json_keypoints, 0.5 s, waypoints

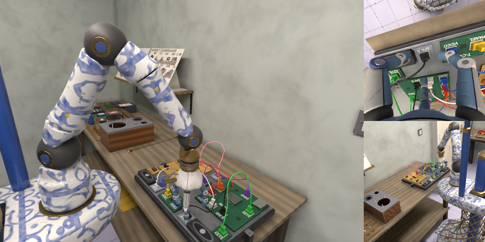R 374 -213 96, 1 0 -100, 71 70 0, 77, tips 0 -41 147, 34 19 147, -52 30 153. Base. Camera 17 -637 588, 57 75 -33, 80 -60 2
{"arm": {"points": [373.6, -212.2, 215.7, 339.8, -246.8, 95.6, 409.1, -178.5, 95.8], "thumb": [0.0, -41.1, 146.6], "index": [33.7, 19.3, 146.8], "middle": [-51.8, 30.1, 152.9]}, "base": [0.0, 0.0, 0.000]}

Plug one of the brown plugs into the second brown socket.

{"arm": {"points": [373.1, -210.1, 297.6, 329.3, -254.5, 177.5, 418.4, -166.7, 177.7], "thumb": [0.0, -41.6, 147.2], "index": [35.9, 21.1, 146.8], "middle": [-85.0, 49.5, 137.5]}, "base": [0.0, -0.4, 0.000]}
